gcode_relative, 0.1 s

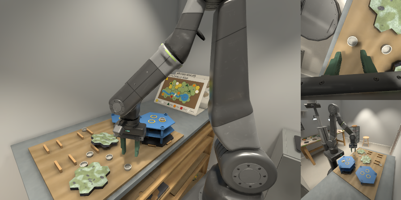R 381 140 85, 0 -1 -100, 80 60 -1, 40. Base. Camera -3 402 458, 70 -64 -32, -66 -75 5

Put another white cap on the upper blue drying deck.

G91 G1 X0.0 Y2.5 Z-8.5
